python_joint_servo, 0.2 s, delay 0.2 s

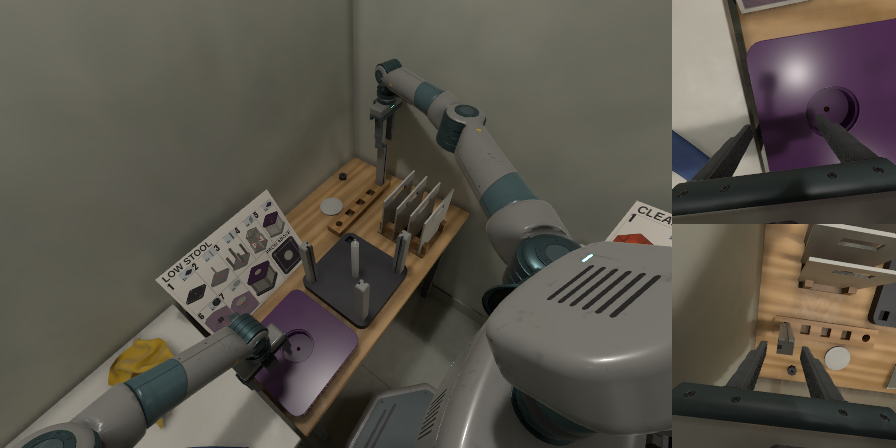R joints 86 54 -81 32 -96 90 -18, 647 -732 250, 0 0 -100, 8 100 0, 57. L joints 95 23 -126 113 -101 57 -92, 501 100 95, 0 0 -100, -8 -100 0, 109. Torso joints 754. Base. Camera 186 161 1018, 39 -48 -79, -81 -58 -5
right.servo_j([1.493, 0.950, -1.419, 0.552, -1.670, 1.577, -0.321])
right.gripper.move(0.057)
left.servo_j([1.654, 0.397, -2.202, 1.978, -1.756, 0.994, -1.605])
left.gripper.move(0.109)
torso.move(0.754)
base.move(0.000, 0.000, 0.000)

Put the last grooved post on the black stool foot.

right.servo_j([1.416, 0.943, -1.409, 0.542, -1.648, 1.510, -0.324])
